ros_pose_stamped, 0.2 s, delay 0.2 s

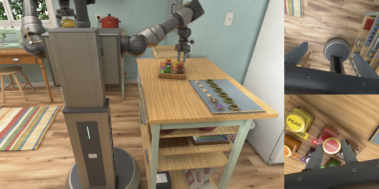R 415 -612 950, -1 0 -100, -81 -59 1, 43. L 537 236 1180, 0 0 -100, 0 -100 0, 110. Base. Camera -893 -234 1390, 87 -5 -49, -6 -100 1
right_pose: {position: {x: 0.4148, y: -0.6124, z: 0.9504}, orientation: {x: 0.891, y: -0.454, z: -0.004, w: 0.004}}
right_gripper: {position: 0.0427}
left_pose: {position: {x: 0.5366, y: 0.2360, z: 1.1805}, orientation: {x: -1.000, y: 0.000, z: 0.000, w: 0.000}}
left_gripper: {position: 0.1100}
base: {forward: 0.0000, left: 0.0000, turn_left: 0.000}

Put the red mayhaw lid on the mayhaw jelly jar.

right_pose: {position: {x: 0.4271, y: -0.6100, z: 0.9458}, orientation: {x: 0.892, y: -0.452, z: 0.001, w: 0.000}}
right_gripper: {position: 0.0409}
left_pose: {position: {x: 0.5355, y: 0.2355, z: 1.1812}, orientation: {x: -1.000, y: 0.000, z: 0.000, w: 0.000}}
base: {forward: 0.0000, left: 0.0001, turn_left: 0.000}
